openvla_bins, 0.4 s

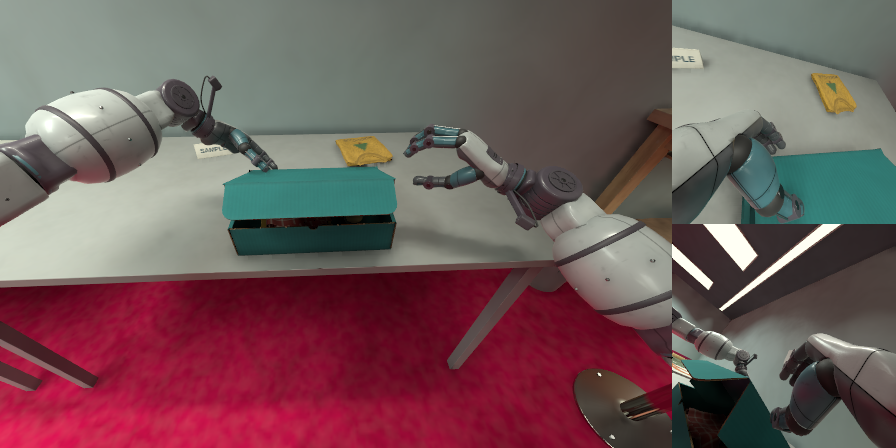R 180 -128 578, -82 7 57, -36 -83 -43, 49, tips 21 24 153, 30 93 155, 6 93 154. L -196 -162 742, 73 66 17, 5 20 -98, 86, tips 23 -5 153, 30 -111 155, 6 -112 155. Base. Head -5 42. Camera 489, 0 -74 -67

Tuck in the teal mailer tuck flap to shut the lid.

122 155 101 152 134 147 124 128 126 128 128 130 128 128 130 128 128 128 128 128 128 128 203 127 129 128 128 128 128 128 128 128 128 128 128 128 128
